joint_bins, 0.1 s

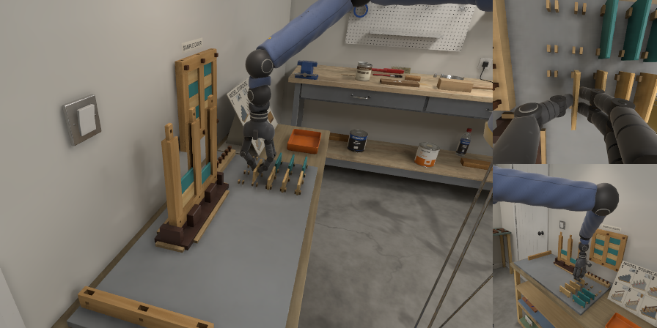R joints 91 47 -123 96 -59 -2 -42, 728 -380 82, -3 0 -100, -100 0 3, 4, tips 0 -13 176, 15 14 178, -15 13 178. Torso joints 882. Base. Camera 492 643 637, 23 -85 -46, -96 -28 4

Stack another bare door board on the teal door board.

133 128 131 133 122 130 132 0 128 128 128 128 128 128 128 128 128 128 128 128 128
